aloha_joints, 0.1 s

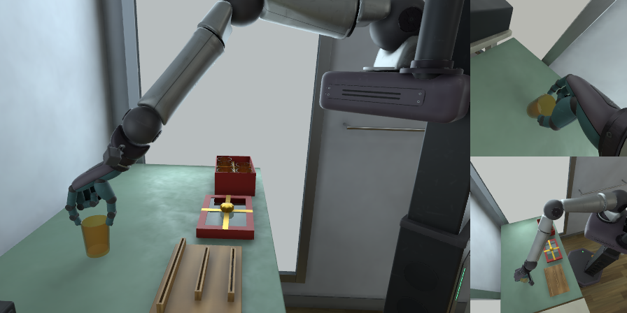R joints -44 84 27 63 74 -20 -92, 412 574 893, 0 0 -100, 65 76 0, 33, tips 15 13 124, 15 79 125, 7 44 65, -10 41 58, -22 41 53. Torso joints 909. Base. Camera -215 745 1210, 70 -66 -28, -68 -74 3
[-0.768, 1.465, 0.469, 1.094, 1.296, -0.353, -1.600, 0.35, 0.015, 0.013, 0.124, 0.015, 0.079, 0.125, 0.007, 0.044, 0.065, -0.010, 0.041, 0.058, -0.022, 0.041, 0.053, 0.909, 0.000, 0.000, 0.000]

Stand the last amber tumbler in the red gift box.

[-0.748, 1.328, 0.489, 1.209, 1.374, -0.422, -1.609, 0.19, 0.016, 0.028, 0.122, 0.016, 0.064, 0.123, 0.007, 0.044, 0.064, -0.010, 0.041, 0.057, -0.021, 0.041, 0.052, 0.909, 0.000, 0.000, 0.000]
